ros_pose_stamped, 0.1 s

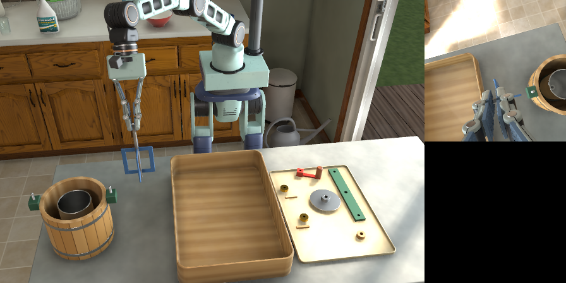R 666 -366 427, 42 1 -91, 0 -100 -1, 6. Base. Camera 1632 -282 1092, -79 11 -61, 13 99 0
pose: {position: {x: 0.6659, y: -0.3662, z: 0.4268}, orientation: {x: -0.976, y: -0.001, z: -0.216, w: 0.004}}
gripper: {position: 0.0060}
base: {forward: 0.0000, left: 0.0000, turn_left: 0.000}

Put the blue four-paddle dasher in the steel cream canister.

pose: {position: {x: 0.6659, y: -0.3666, z: 0.4269}, orientation: {x: -0.976, y: -0.001, z: -0.216, w: 0.005}}
gripper: {position: 0.0000}
base: {forward: 0.0003, left: -0.0329, turn_left: 0.000}
